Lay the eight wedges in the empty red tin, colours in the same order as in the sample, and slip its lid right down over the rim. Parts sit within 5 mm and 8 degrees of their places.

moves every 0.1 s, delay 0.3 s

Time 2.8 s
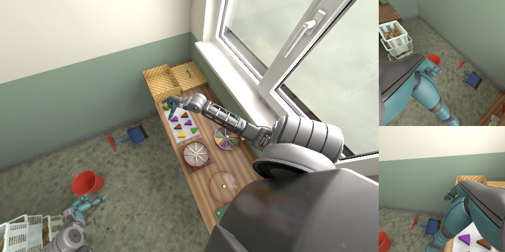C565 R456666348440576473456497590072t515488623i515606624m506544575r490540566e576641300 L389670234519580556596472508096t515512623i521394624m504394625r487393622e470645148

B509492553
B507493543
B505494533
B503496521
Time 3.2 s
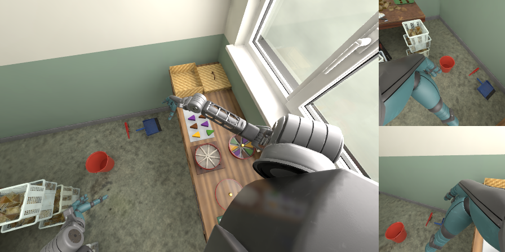C564 R462664351440576475459497591072t515488623i515606624m506544575r490540566e582639297 L391668239521580556596472505096t515512623i521394624m504394625r487393622e468643151

B502498510
hold
hold
hold
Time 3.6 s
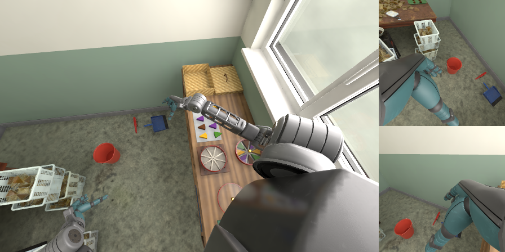C564 R467664353439576476460497592072t515488623i515606624m506544575r490540566e586640299 L395668241522580555596472504096t515512623i521394624m504394625r487393622e472644152

hold
hold
R500501500 L500501500
R500506500e500506500 L500506500e500506500
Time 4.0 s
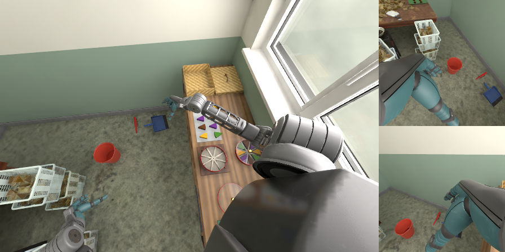C564 R468665353439576476460497592072t515488623i515606624m506544575r490540566e586640299 L396668242522580555596472503096t515512623i521394624m504394625r487393622e472644152

R500514500e500514500 L500514500e500514500
R500522500e500521500 L501522500e500521500
R500527500e500523499 L500527500e501523500
R500527500e500523499 L500527500e501523500
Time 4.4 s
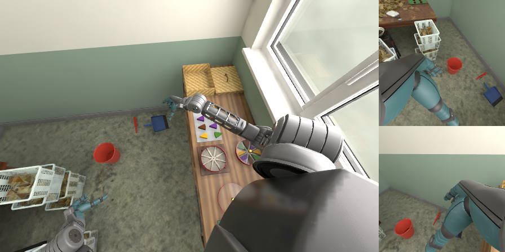C564 R468666353439575476460497592072t515488623i515606624m506544575r490540566e586640299 L395670242522580555596472503096t515512623i521394624m504394625r487393622e472644152

R500524500e500522499 L500524500e501522500
R500521500e500521500 L500521500e500521500
R500520500e500521500 L500521500e500521500
R500520500e500521500 L500520500e500521500
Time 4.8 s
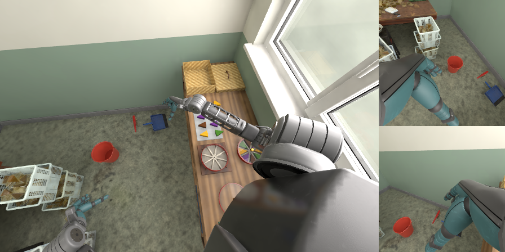C565 R466670353439575476461497592072t515488623i515606624m506544575r490540566e584643297 L393674242522580555596472503096t515512623i521394624m504394625r487393622e470647152

R500520500e500521500 L500520500e500521500
R500518500e500521501 L500517500e499521500
R500512500e500518502 L500512500e498519500
hold
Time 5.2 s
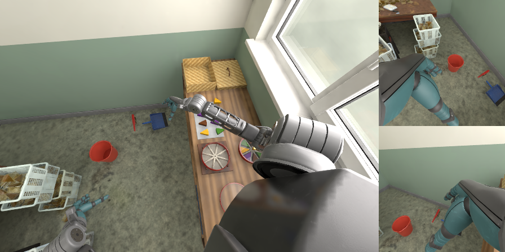C564 R467664355439575477462497592072t515488623i515606624m506544575r490540566e584637298 L393668245523580555596472502096t515512623i521394624m504394625r487393622e468642154

hold
hold
hold
hold
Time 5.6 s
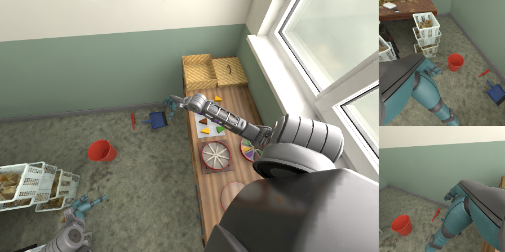C565 R467664351439575476461497592072t515488623i515606624m506544575r490540566e586640297 L395668240522580555596472503096t515512623i521394624m504394625r487393622e471644150

R503500504499503499500t500509502i500492502
R507500508499506498500t500512501i500489501
R512500515498508498500t500513501i500487501
R516500522498509497500t500511500i500489500
R520500527497510497500t500511500i500488500
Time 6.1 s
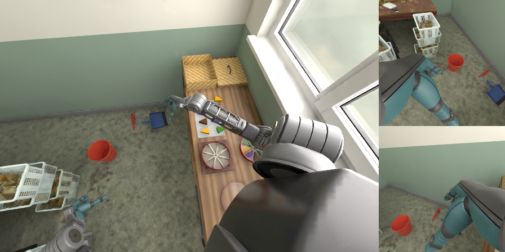C565 R468665352439576477463498593064t515493624i515600625m506544575r490540566e585640295 L395669240522580555596472503096t515512623i521394624m504394625r487393622e471644150

R521500528497511497500t500511500i500488500
R521500528497511497500t500511500i500490500
R520500528497511497500t500503500i500495500
R520499529497511497500t500502500i500497500
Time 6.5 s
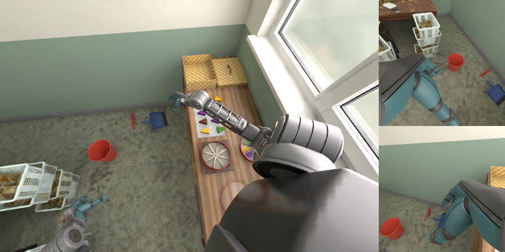C565 R474665360439577482474502596044t515506625i515586626m506544575r490540566e585641295 L395669240522580555596472503096t515512623i521394624m504394625r487393622e471644150

R521500528497511497500t500502500
R522500528496510497500t500503500
R521501528496510497500t500506499i500492499m500500499r500500499
R520505529496511498500t500501500i499500500m500500499r501500500
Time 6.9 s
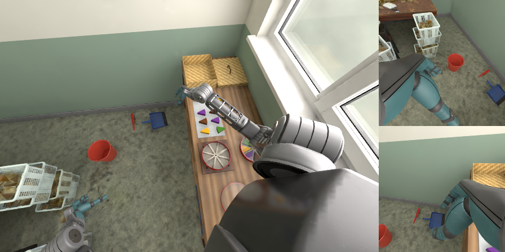C565 R482665372440579488489507599031t515514625i515577626m506544575r490540566e583641297 L395669240522580555596472503096t515512623i521394624m504394625r487393622e471644150

R520512528497511498500m500499500r500500501e496498508
R521522528496511498500m500500501r500500501
R521529528496511498500i500501500
R521537528496511498500
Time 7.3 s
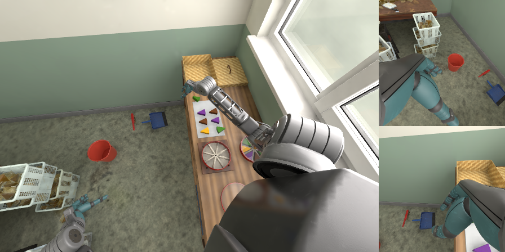C565 R491665384442581492504513599024t515519624i515572625m506544574r490540566e582640300 L395669240522580555596472503096t515512623i521394624m504394625r487393622e471644150

R520541527497511498500
R521545528496511498500
R521546528496511499500
R521545528496511499500
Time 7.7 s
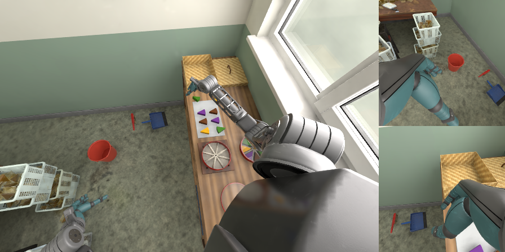C565 R499677396443582496520518596028t515517625i515576625m506544575r490540566e579640302 L395669240522580555596472503096t515512623i521394624m504394625r487393622e471644150

R520542527496511499500
R516537523497511499500
R513532518497510499500
R508525509498507499500
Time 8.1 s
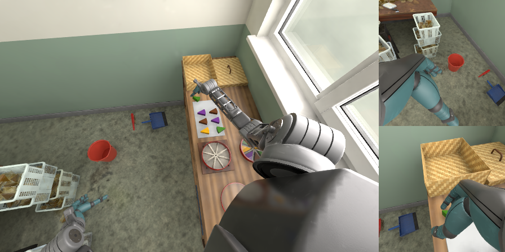C565 R509697409444583500536524590028t515517625i515576625m506544575r490540566e570639308 L395669240522580555596472503096t515512623i521394624m504394625r487393622e471644150

R504516504
R501508501500501499500
hold
R499499500
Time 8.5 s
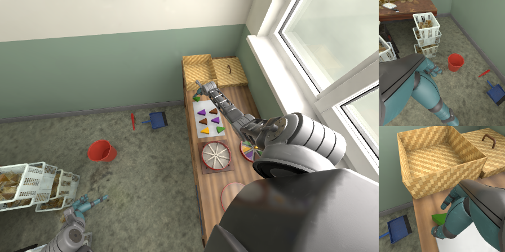C565 R514709416445583504547527584028t515517625i515576625m506544575r490540566e563637312 L395669240522580555596472503096t515512623i521394624m504394625r487393622e471644150

hold
R500501500
R504508501500501499500
R506514503501501498500
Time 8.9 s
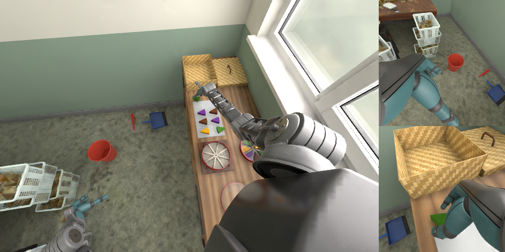C565 R514711416445584504547527584028t515517625i515576625m506544575r490540566e563637313 L395669240522580555596472503096t515512623i521394624m504394625r487393622e471644150

R505515502
R502512501
R501508500
R500506500t500506500i500495500
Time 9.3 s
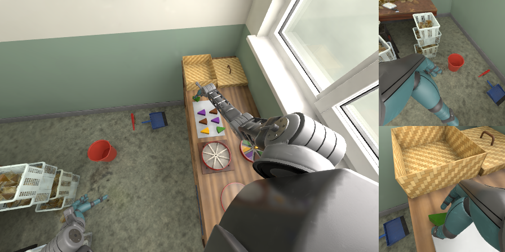C565 R515713416446584505548526584028t515517625i515576625m506544575r490540566e562637313 L395669240522580555596472503096t515512623i521394624m504394625r487393622e471644150

R500505500
Rt500506500i500495500
Rt500505500i500495500
R500501500t500505500i500499500
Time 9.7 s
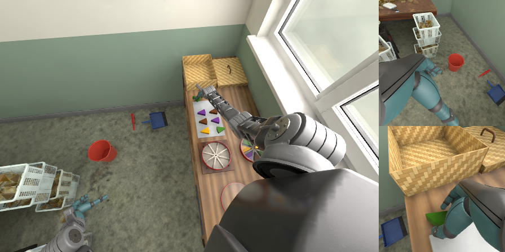C565 R516717416447585505548525584026t515518625i515575625m506544575r490540566e560636315 L395669240522580555596472503096t515512623i521394624m504394625r487393622e471644150

Rt500505500i500501500
Rt500503499i500496499m500500499r500500499
R500499500t500503499i500493499m500500497r500500497
R501492500t500504499
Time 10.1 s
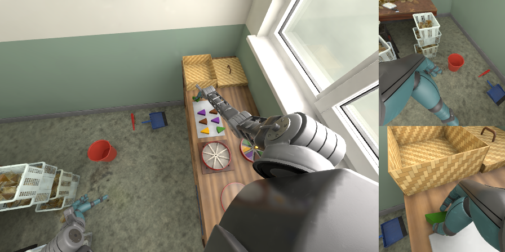C565 R516718417447585505548525584017t515525625i515570626m506544575r490540566e559636315 L395669240522580555596472503096t515512623i521394624m504394625r487393622e471644150

R501483499500499500500m500500497r500500497
R502473494501491500500t500503499i500497499m500500497r500500497e526503493
R503467488502482500500t500503500i500498500m500500497r500501498e539500492
R506470479502475500500i500498501m500500504r500500504
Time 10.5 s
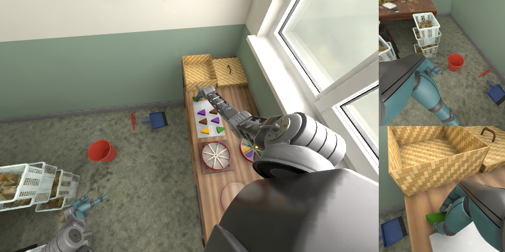C565 R516717417447585505548525584013t515527624i515566625m506544572r490540564e560636315 L395669240522580555596472503096t515512623i521394624m504394625r487393622e471644150

R504483481501481500500
Rt499503500i500497500
Rt499503500i500495500
R499500501500500501500t499503500i500495500
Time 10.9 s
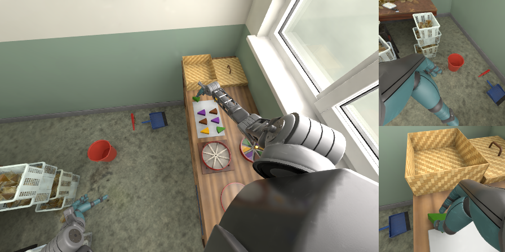C565 R517705410447585494526523594007t516531624i515563625m506543572r490540564e576636310 L395669240522580555596472503096t515512623i521394624m504394625r487393622e471644150

Rt500503500i500495500
Rt500503500i500495500
Rt500503500i500495500
Rt500504500i501494499
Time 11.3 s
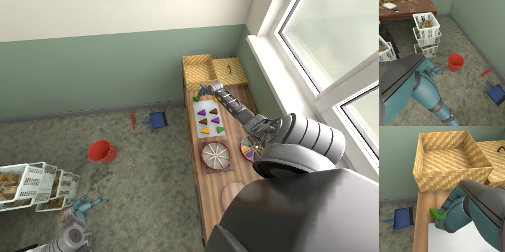C565 R517704409447585492523523595002t515534624i516559626m506544574r490540566e577636310 L395669240522580555596472503096t515512623i521394624m504394625r487393622e471644150

Rt500499500i500498500
R500502502499503500500t500485500i499517500
R499504505498507500500t500479500i498524500
R498509509497511500500i499520499
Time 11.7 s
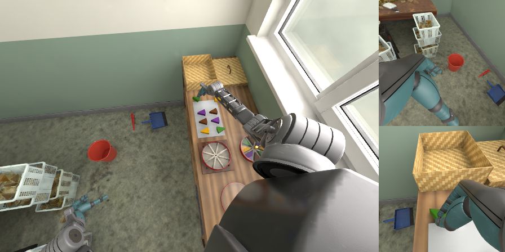C565 R517704409447584492523523595000t515538624i516553626m506544574r490540566e577636310 L395669240522580555596472503096t515512623i521394624m504394625r487393622e471644150

R497514513496513500500
R497515513496513500500
R498512510496512500500
R499508505497508500500
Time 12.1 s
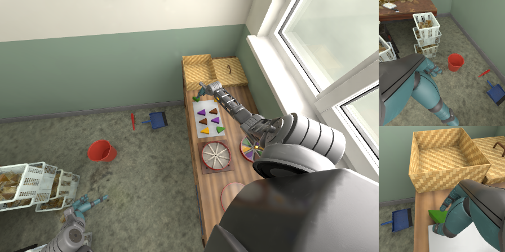C565 R517706411446584495531525592023t515520624i515573626m506544574r490540566e573637311 L395669240522580555596472503096t515512623i521394624m504394625r487393622e471644150

hold
hold
hold
R501506501504500500500
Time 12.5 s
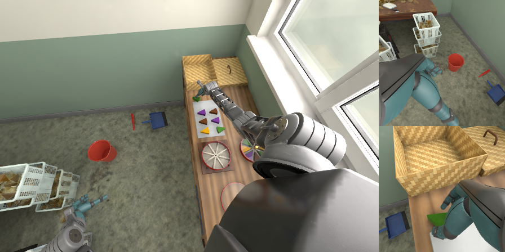C565 R516711415446584499545530584028t515517624i515576625m506544574r490540566e565636315 L395669240522580555596472503096t515512623i521394624m504394625r487393622e471644150

R501512501506499500500
R501515499
R500511500502500500500t500506500i500495500
R500507501
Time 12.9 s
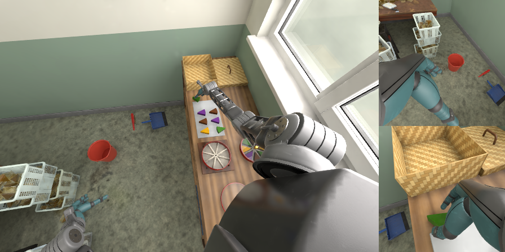C565 R516712416446584501545529584028t515517624i515576625m506544574r490540566e564636315 L395669240522580555596472503096t515512623i521394624m504394625r487393622e471644150

R500505500t500505500
Rt500504500i500496500
Rt500503500i500496500
Rt500503500i500496500
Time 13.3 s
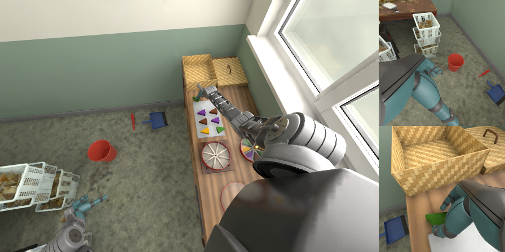C565 R516716416445584504545525586022t515521624i515573625m506544574r490540566e563636315 L395669240522580555596472503096t515512623i521394624m504394625r487393622e471644150

Rt500504500i500495500
Rt500504500
Rt500504500i500495500
Rt500504500i500495500
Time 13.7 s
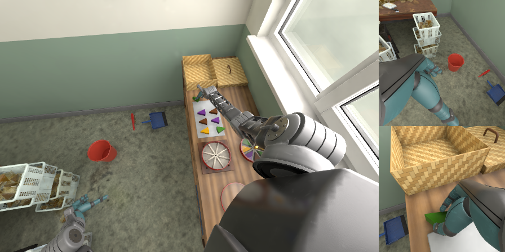C565 R516717416446584504545525586015t515526624i515568625m506544574r490540566e562636315 L395669240522580555596472503096t515512623i521394624m504394625r487393622e471644150

Rt500504500i500495500
Rt500501500i500498500
Rt500504499i500495498m500500498r500500498
R500499500r500500497
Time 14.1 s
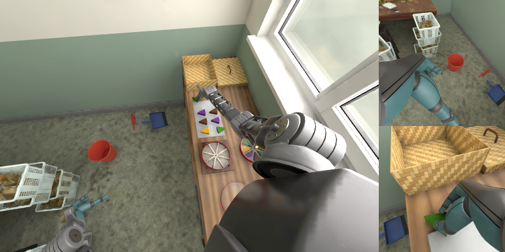C565 R516717416446584504545525586009t515530624i515564626m506544574r490540566e562636315 L395669240522580555596472503096t515512623i521394624m504394625r487393622e471644150

R500493500t500500499i500500499r500500498
R500486500t500493500i500508500m500500501r500500501
R501483500t500489500i500513500m500500502r500500502
R500484500r500500502
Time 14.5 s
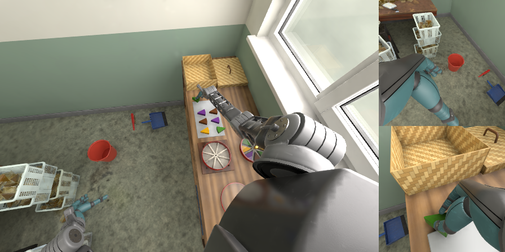C565 R516717416446584504545525586009t515529625i515563625m506544573r490540564e562636315 L395669240522580555596472503096t515512623i521394624m504394625r487393622e471644150

R500487500t500494500
R500491500
Ri500501500
hold
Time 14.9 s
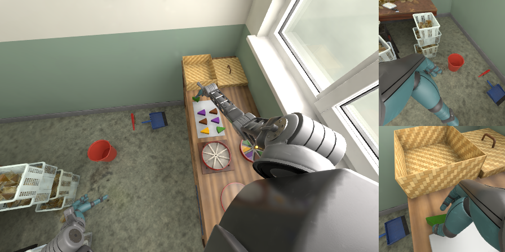C565 R516710416446584504545525586025t515519625i515575625m506544574r490540566e566637313 L395669240522580555596472503096t515512623i521394624m504394625r487393622e471644150

R500500500
hold
R500501501
R499506502499497499500
R498512502499495499500
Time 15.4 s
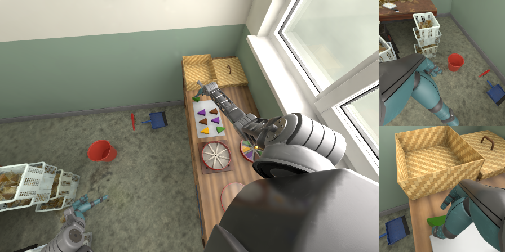C565 R516709416446584504545525586027t515518625i515576625m506544574r490540566e566637312 L395669240522580555596472503096t515512623i521394624m504394625r487393622e471644150

R498516501499496500500
R499518500
R499516500
R500512500t500506500i500495500
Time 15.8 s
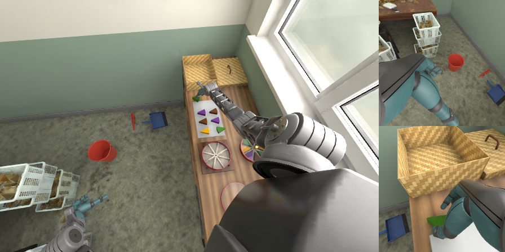C565 R516712416446584501541526587027t515518625i515576625m506544574r490540566e565636314 L395669240522580555596472503096t515512623i521394624m504394625r487393622e471644150

R500507500
R500504500t500505500
Rt500505500i500496500
R500500500i500496500
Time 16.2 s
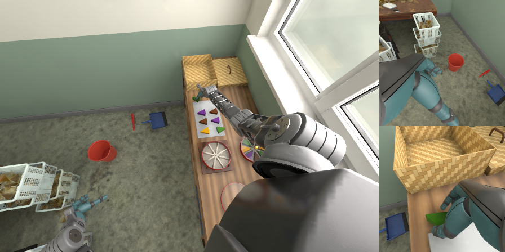C565 R516718416446584500541526588023t515520625i515574625m506544574r490540566e562635317 L395669240522580555596472503096t515512623i521394624m504394625r487393622e471644150

Rt500499500i500495500
Rt500504499i500497499m500500499r500500499
R500498500i500497499m500500497r500500497
R500491500t501508498i500497499
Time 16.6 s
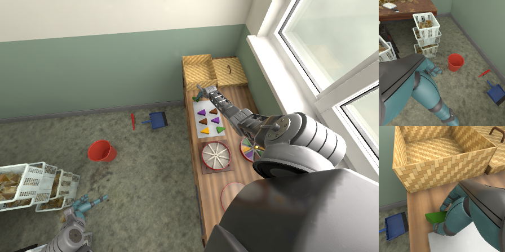C565 R516718416446584500541526588018t515524625i515570626m506544574r490540566e561635317 L395669240522580555596472503096t515512623i521394624m504394625r487393622e471644150

R501482499500498500500t500506499m500500497r500500497
R502472494501490500500t500502500i500498500m500500497
R504467486502481500500r500501498
R505471476503474500500t500501501i500498501m500500504r500500504
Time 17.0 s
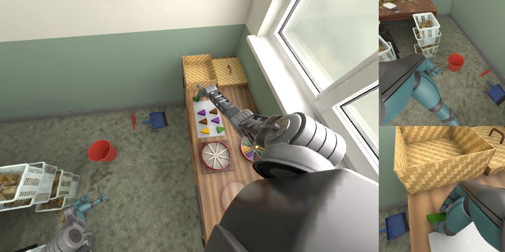C565 R516715416446584500540526588010t515530623i515567625m506544571r490540563e563635316 L395669240522580555596472503096t515512623i521394624m504394625r487393622e471644150

R503484480502481501500t500502501i500498501
Rt500503500i500497500e514496499
Rt500504500i500495500
Rt500505500i500495500
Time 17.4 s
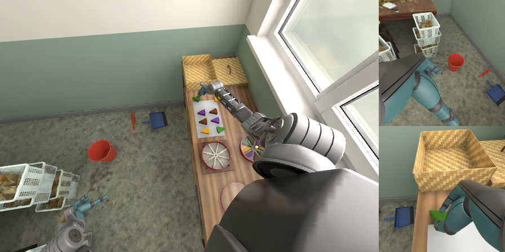C565 R518704408448585487514523596009t515531624i516565626m507544573r490540565e578635312 L395669240522580555596472503096t515512623i521394624m504394625r487393622e471644150

Ri500495500
Rt500504500i501494500
Rt500504500i501495500
Rt500504500i501494500
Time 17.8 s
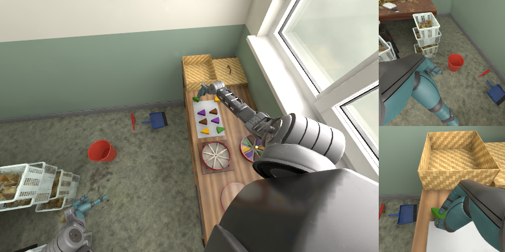C565 R517704408448584487513523596001t515536624i516559626m506544574r490540566e579635312 L395669240522580555596472503096t515512623i521394624m504394625r487393622e471644150

R500502501500502500500t500490500i499509500
R499506504499506500500t499478500i498522499
R499511508497510499500
R498515514496514499500
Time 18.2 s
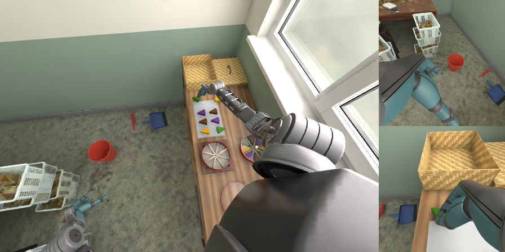C565 R517704408447584487514523596000t515537625i516555626m506544574r490540566e578635312 L395669240522580555596472503096t515512623i521394624m504394625r487393622e471644150

R498517517496515499500i500504500
R497516514497514499500
R498512508498511499500
hold
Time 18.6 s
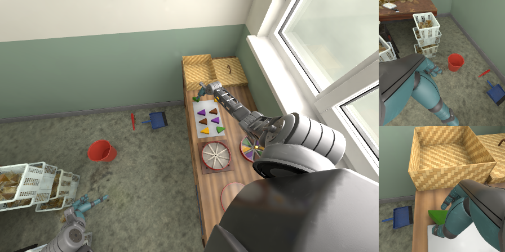C565 R517709413446584492528527592027t514518625i515576625m506544574r490540566e573635314 L395669240522580555596472503096t515512623i521394624m504394625r487393622e471644150

hold
hold
R500500500500500500500
R500503500
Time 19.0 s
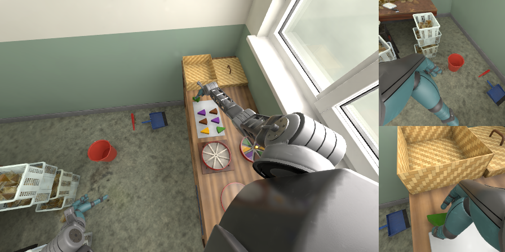C565 R516713416446584496540529587028t514517624i515577625m506544574r490540566e565635317 L395669240522580555596472503096t515512623i521394624m504394625r487393622e471644150

R500510501499501499500
R499514502
R499513501
R500510500t500507500i500495500
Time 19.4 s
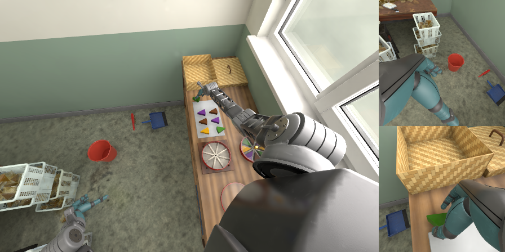C565 R516714416446584496540529587028t514517624i515577625m506544574r490540566e564634317 L395669240522580555596472503096t515512623i521394624m504394625r487393622e471644150

R501507500500500499500
R500504501i500495500
Rt500505500i500495500
R500500500i500495500
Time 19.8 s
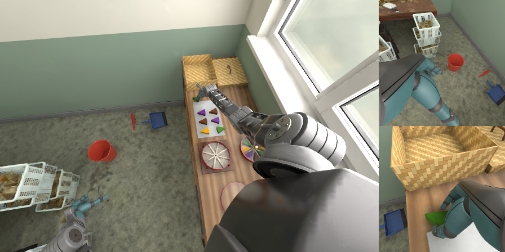C565 R516719416447585496541529586021t515522625i515573625m506544574r490540566e560633319 L395669240522580555596472503096t515512623i521394624m504394625r487393622e471644150

Rt500501500i500499500
Rt501505499i501495499m500500498r500500498
R500497500m500500497r500500497
R500489500t501506499i501493499m500500497r500500497
R501479498501497500500i500493499m500500497r500500497
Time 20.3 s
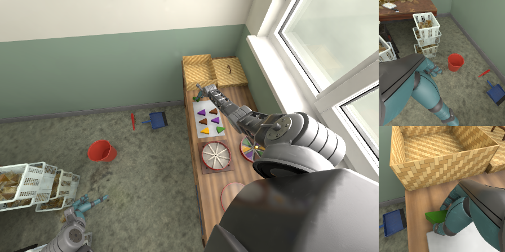C565 R516720416448585496541529586018t514524625i515571626m506544574r490540566e559633320 L395669240522580555596472503096t515512623i521394624m504394625r487393622e471644150

R502469493502489501500t500506499m500500497r500500497
R504466485502480501500m500500497
R505469474503473501500m500500497r500501498
R505477466503470501500
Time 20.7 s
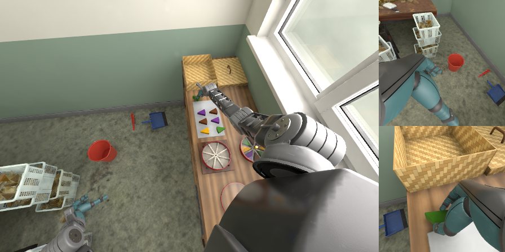C565 R516715416448585496540529587017t515525625i515570626m507544570r490541562e563634318 L395669240522580555596472503096t515512623i521394624m504394625r487393622e471644150

R506488461503468502500
R505496460503468502500
R505500460503469502500
R505501460502469503500
